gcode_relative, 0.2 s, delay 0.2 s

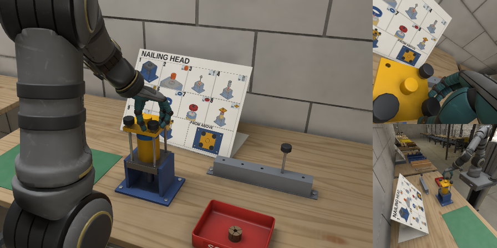R 459 83 218, 0 0 -100, 78 -63 0, 32, tips 13 17 104, 20 62 105, 6 62 105. Base. Camera -177 -264 605, 82 33 -47, 38 -92 0

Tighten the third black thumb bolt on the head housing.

G91 G1 X-0.6 Y-0.1 Z-0.1 A0.0 B0.2 C13.0 S31.8
